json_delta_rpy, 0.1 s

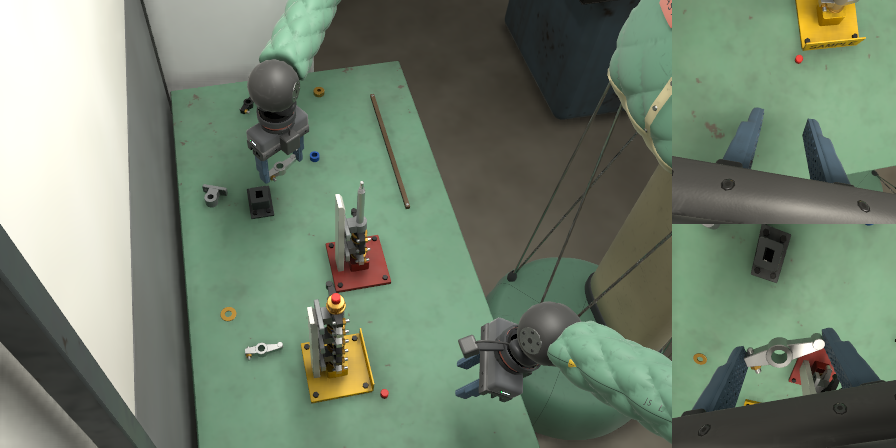R 788 -133 962, 0 0 -100, -86 -51 0, 73. L 565 349 940, 39 -15 -91, -35 -94 0, 40. Base. Camera 856 728 1981, -12 -56 -82, -98 20 0

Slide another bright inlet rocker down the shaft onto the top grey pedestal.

{"right": {"position": {"x": -13.8, "y": 18.0, "z": 13.8}, "rotation": {"roll": 0.2, "pitch": -0.2, "yaw": 6.7}, "grip": 0.59}}
